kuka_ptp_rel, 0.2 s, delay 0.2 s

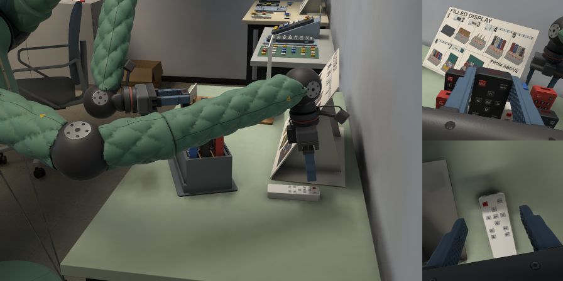R joints 78 24 -68 63 66 -91 -145, 1039 -180 77, 17 0 -99, -1 -100 -1, 68. L joints 128 -6 -135 120 -135 104 -31, 713 -68 212, 95 32 0, 32 -95 0, 42. Torso joints 569. Base. Camera 937 -1290 617, -11 91 -39, 99 12 0

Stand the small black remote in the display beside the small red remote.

L: PTP_REL {A1 -2.50, A2 -0.85, A3 -1.36, A4 -0.69, A5 -1.10, A6 1.24, A7 2.67}
L: GRIP(32.5)
